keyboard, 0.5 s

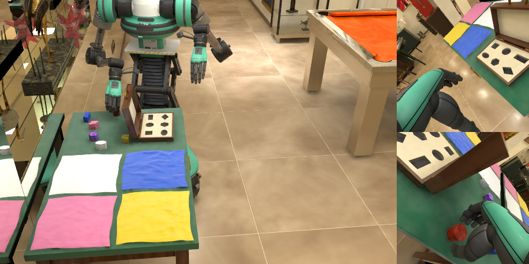R -407 969 1777, -14 99 -1, 12 0 -99, 50, tips 15 15 125, 21 80 125, 4 80 125, -12 81 122, -28 84 109. L -15 799 1788, 0 100 0, 13 0 99, 96, tips 15 12 123, 21 -106 124, 4 -106 125, -13 -107 122, -28 -104 102. Base. Camera 1806, 0 53 85, 100 0 0

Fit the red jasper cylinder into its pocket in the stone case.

R> f5 s1 x1 thumb 0 -5 0 index 0 1 0
